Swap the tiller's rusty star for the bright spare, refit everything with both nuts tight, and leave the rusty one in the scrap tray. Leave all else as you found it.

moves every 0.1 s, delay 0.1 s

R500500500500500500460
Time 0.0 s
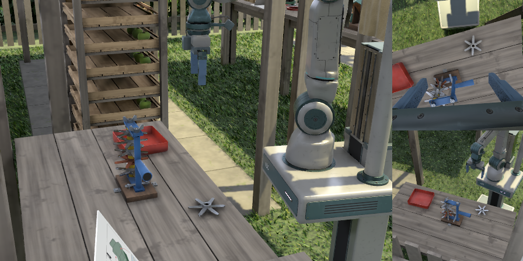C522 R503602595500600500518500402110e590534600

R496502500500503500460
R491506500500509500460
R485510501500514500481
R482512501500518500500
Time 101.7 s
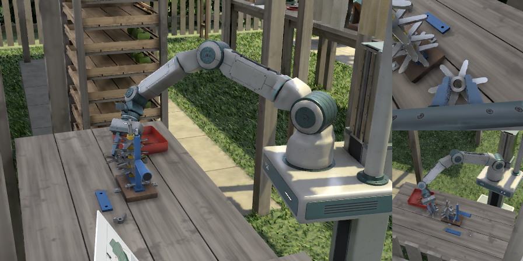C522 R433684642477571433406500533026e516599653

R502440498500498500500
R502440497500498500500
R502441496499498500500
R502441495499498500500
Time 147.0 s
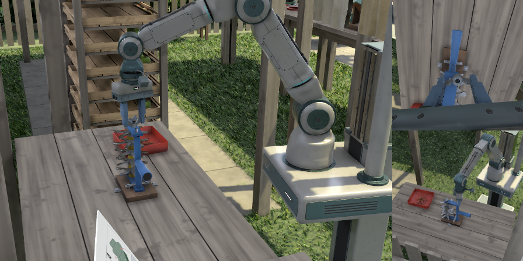C522 R456636592500600500417500445043e538549599

R502505510
hold
hold
hold
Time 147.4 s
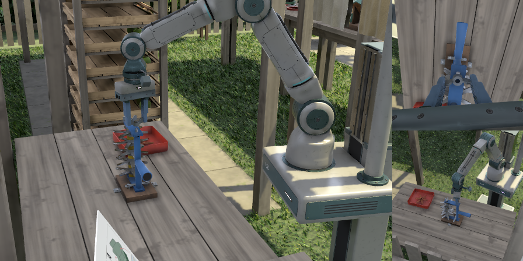C522 R456638596500600500416500446043e539549601

hold
hold
R500502500
R500505499
R500506500
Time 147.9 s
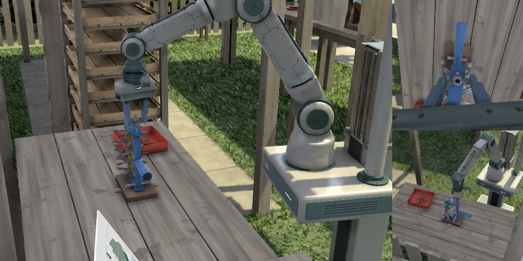C522 R456638596500600500416500446043e539549601

R500506500
R501506500
R501507500
R500506500
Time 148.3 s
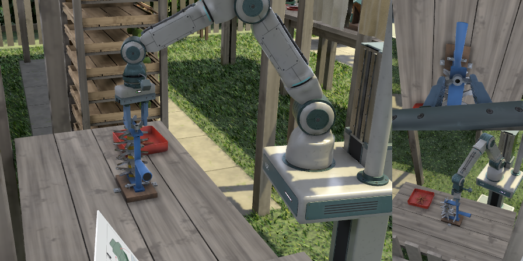C522 R456641596500600500416500446043e538549601

hold
hold
R500501500500523500500
R500501500500542500500
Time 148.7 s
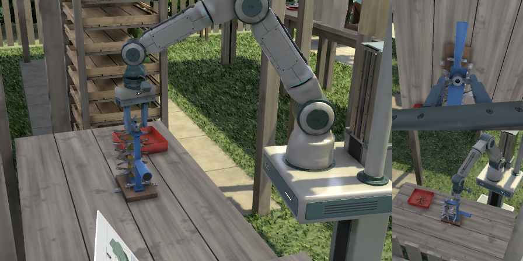C522 R456642596500600500415500447043e538550601

R500501500500536500500
R500501500500516500513
hold
hold
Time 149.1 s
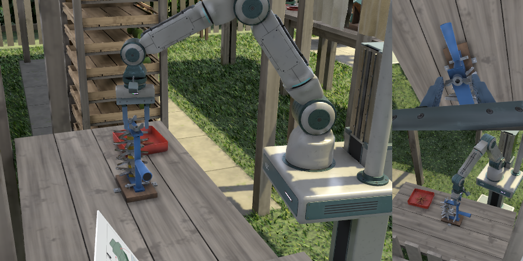C522 R456642596500600500401500484056e538550598

hold
R500499502
R499497508
R496494515
R491494512
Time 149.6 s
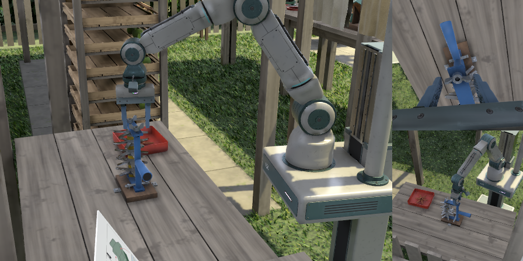C522 R456641598500600500401500484056e538550599

R488496502
R493499488500499500500
R500499478500498500500
R500500472500496500500
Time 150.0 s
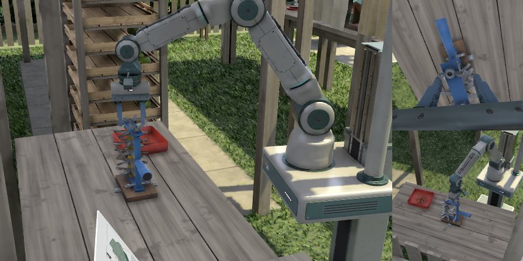C522 R453640598500600500401500484056e536551599

R494500469500496500500
R484501478500496500500
R477500492500496500500
R476500509500495500500
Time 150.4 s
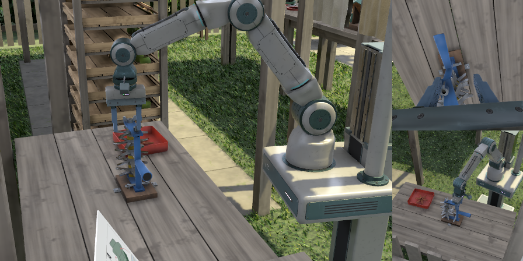C522 R449640588500600501402500478057e533553595

R480500521499495500500e485511513
R492500530499496500500e494503517
R504500531500496501500e504496515
R517500521501496501500e514488509
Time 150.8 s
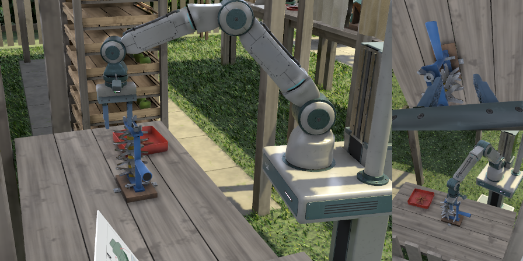C522 R443640596501600500404500472056e528557599

R525500506500495500500
R526500491500495500500
R522500479500495500500
R512500469501496499500
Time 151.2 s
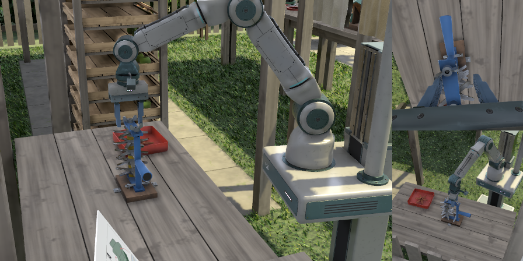C522 R452640598499600500406499466056e534552601

R500500468500496499500
R487500476500496500500
R478500488500496500500
R474501504500496500500
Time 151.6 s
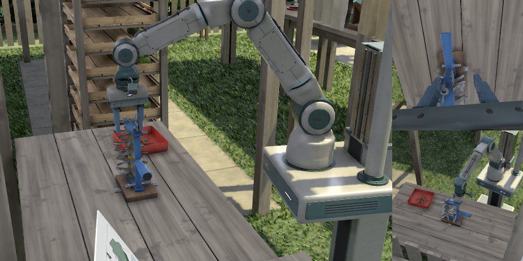C522 R451640587500600501408500461057e534552597

R476501517499495500500
R486501528499495500500
R498500530500496501500
R512500523500496501500
